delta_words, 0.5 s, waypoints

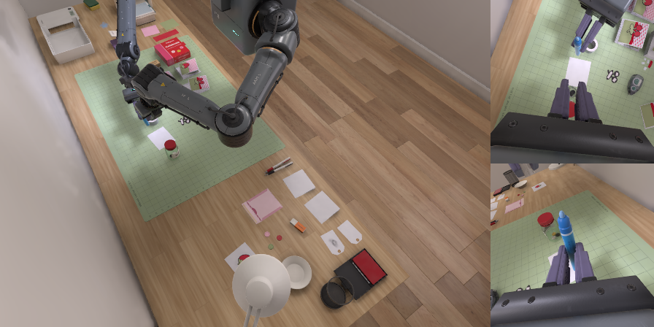R -423 948 856, 33 45 -83, -94 8 -33, 14. L -353 848 767, -31 89 33, 73 1 68, 15. Base. Camera 1066, 1 84 55, 100 -1 0

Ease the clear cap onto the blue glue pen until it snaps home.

R right 29 up 5 near 44 tipnear 4 ccw 3 tipleft 6 close 14 L left 14 down 11 away 17 tipaway 0 close 15 B500500500
